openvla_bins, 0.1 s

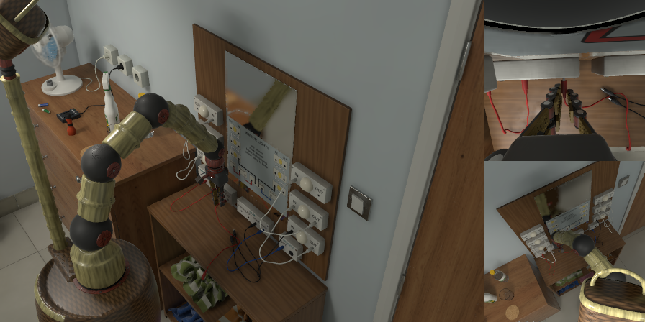R -90 166 2145, 6 76 64, 62 48 -62, 11. Base. Camera 1513, 0 -80 -60

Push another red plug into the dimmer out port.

129 127 129 128 128 127 0 128 128 128
